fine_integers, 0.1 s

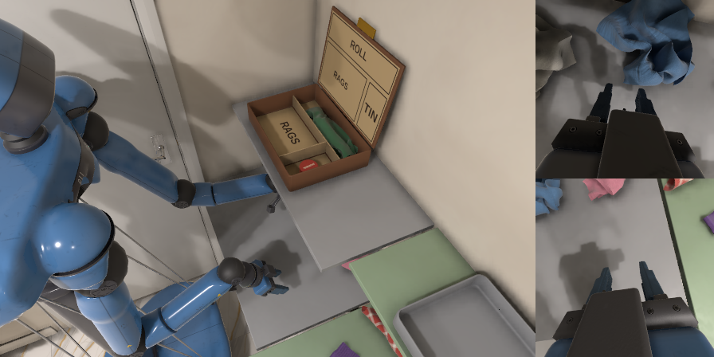R 470 -179 96, 62 0 -79, 0 -100 1, 51. L 680 103 38, 47 0 -88, 1 -100 0, 43. Base. Camera 303 -669 1196, 20 63 -75, 93 -36 -5
46959,-17873,9555,29640,5,10249,5096,67986,10281,3798,-30457,-75,-7638,4339,0,0,0

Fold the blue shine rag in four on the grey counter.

46926,-17854,9565,29640,8,10254,5096,68433,10080,3813,-30457,-66,-7615,4339,-9,-4,0
